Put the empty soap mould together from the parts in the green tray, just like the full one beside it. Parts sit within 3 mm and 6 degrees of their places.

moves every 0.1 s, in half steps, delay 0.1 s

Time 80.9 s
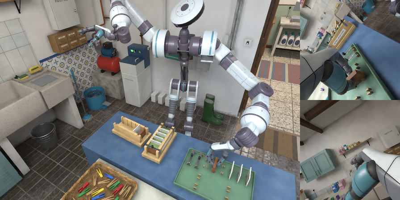C536 R391588555415530457448461576119t521486652i530630654m506630655e438542658 L587741418484594470587500451009t522457653i530428654m506427654e680681509

L500490500t502479493i499514495m500508497
L500472500
L498446500e509474493
L496424502
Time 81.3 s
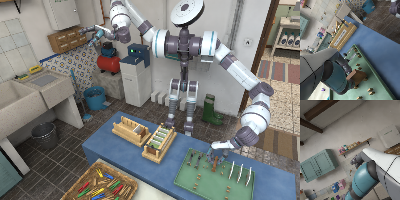C536 R391588555415530457448461576119t521486652i530630654m506630655e438542658 L587738418484594470587500451008t522457652i529428654m506428654e680681508

L487410508
L474410517
L457418525
L438434536502502500500
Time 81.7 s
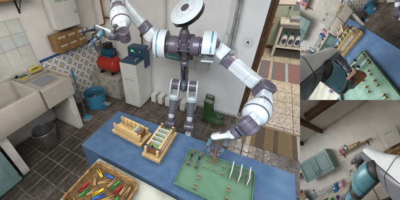C536 R392588555415530457448461576119t521486652i530630654m506630655e438542658 L583720421484594470587499451008t522457652i529428654m506428654e682674507

L421456546e482492484
L412476553e478500485
L406488558500502502500e472510485
L405498560500504502500e466518484
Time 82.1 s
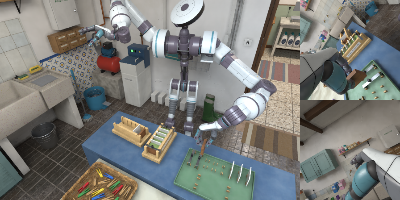C536 R391588555415530457448461576119t521486652i530630654m506630655e438542658 L566711430484594470587499451008t522457652i529428654m506428654e679673503

L404498558e460518483
L402500558500502502500e456518483
L402498558500502502500e451518482
L405500560e449518482
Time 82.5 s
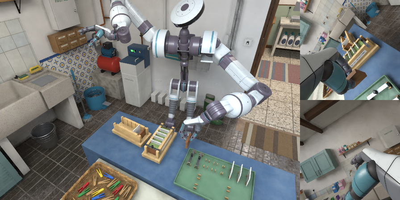C536 R392588555415530457448461576119t521486652i530630654m506630655e438542658 L546711442483594470586500449008t522457652i529428654m506428654e670676500

L405500560500502502500e445518481
L404500558500502502500
L404502558500502502500
L405500560500504502500
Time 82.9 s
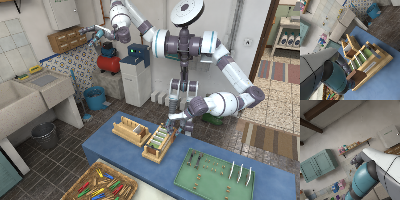C536 R391588555415530457448461576119t521486652i530630654m506630655e438542658 L528711453482594471586500449008t522457652i529428654m506428654e659680495

L403498560
L404500558
L404500558500502502500
L405500560e422508487
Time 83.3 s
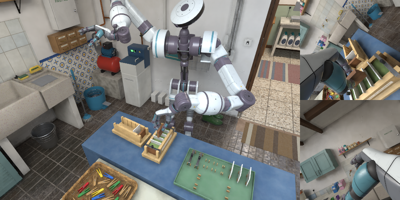C536 R391588555415530457448461576119t521486652i530630654m506630655e438542658 L505711467481594471585501447008t522457652i529428654m506428654e643684492

L405500560500502502500
L404500558
L405500560500502502500
L405498560
